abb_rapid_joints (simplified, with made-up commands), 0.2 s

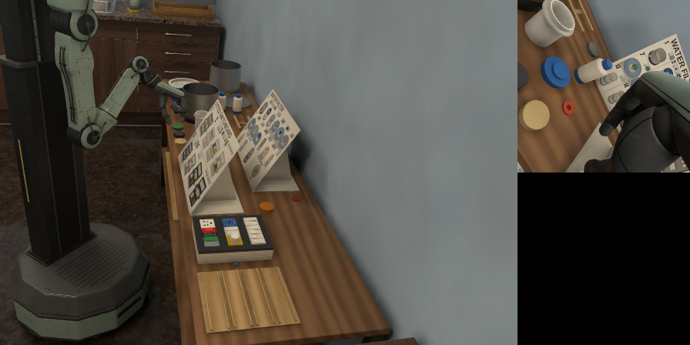R joints -87 -5 139 -36 -102 2, 228 348 142, 37 -18 -91, 52 86 4, 21, tips 19 28 149, 20 84 150, 8 52 90, -13 49 80. Torso joints 577. Base. Camera 1351 -1033 927, -39 78 -49, 85 51 12
MoveAbsJ [-86.6,-4.7,139.1,-36.3,-101.8,1.7], v10, fine, tool0;
g_MoveTo 20.9;
Set_thumb [19.2,28.0,148.6];
Set_index [20.1,83.7,149.9];
Set_middle [8.1,52.4,89.6];
Set_ring [-13.3,48.6,79.9];
Set_torso [577.4];
Set_base [0.0,0.0,0.0];

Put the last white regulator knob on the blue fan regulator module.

MoveAbsJ [-91.2,-1.8,136.5,-34.0,-101.6,0.7], v300, fine, tool0;
g_MoveTo 20.6;
Set_thumb [19.1,28.1,148.6];
Set_index [19.9,84.0,149.9];
Set_middle [8.0,52.3,89.6];
Set_ring [-13.3,48.6,79.4];
